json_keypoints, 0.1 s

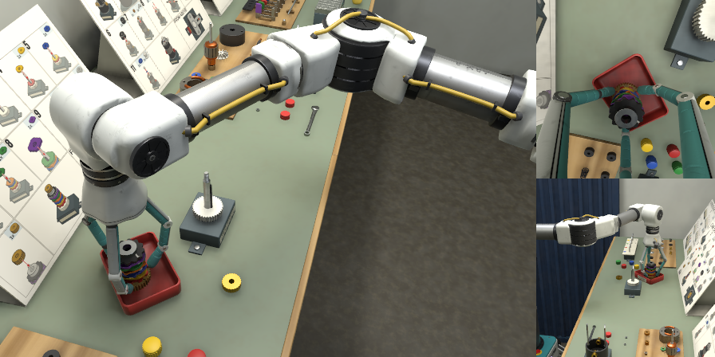R 683 28 26, 0 0 -100, -98 18 0, 45, tips 0 -28 200, 26 15 200, -25 14 200. Base. Camera 377 392 643, 19 -70 -68, -95 -31 5
{"arm": {"points": [683.1, 27.6, 145.6, 715.2, 22.0, 25.7, 651.4, 33.5, 25.6], "thumb": [0.0, -27.7, 199.8], "index": [25.9, 14.7, 200.4], "middle": [-25.3, 14.5, 200.3]}, "base": [0.0, 0.0, 0.000]}

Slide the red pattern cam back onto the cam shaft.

{"arm": {"points": [683.1, 27.2, 146.0, 707.3, 23.0, 26.1, 659.1, 31.7, 26.0], "thumb": [0.0, -24.1, 197.8], "index": [18.5, 10.8, 197.2], "middle": [-18.5, 10.6, 197.2]}}
